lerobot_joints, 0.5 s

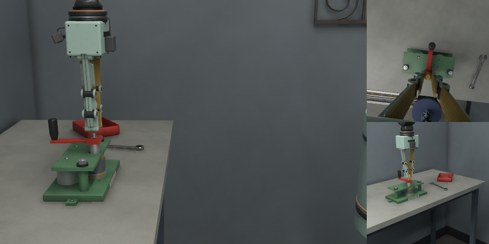R joints 50 42 92 0 46 5, 566 -642 164, 0 0 -100, -82 -57 0, 24. Torso joints 149. Base. Camera 1316 198 440, -78 -58 -25, -60 80 0
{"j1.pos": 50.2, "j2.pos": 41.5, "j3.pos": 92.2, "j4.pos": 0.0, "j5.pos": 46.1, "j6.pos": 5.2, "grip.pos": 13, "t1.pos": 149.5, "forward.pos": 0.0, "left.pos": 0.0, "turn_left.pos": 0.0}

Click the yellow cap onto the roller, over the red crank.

{"j1.pos": 50.1, "j2.pos": 41.9, "j3.pos": 92.4, "j4.pos": -0.1, "j5.pos": 45.5, "j6.pos": 5.3, "grip.pos": 7, "t1.pos": 149.4, "forward.pos": 0.1, "left.pos": 0.0, "turn_left.pos": 0.0}
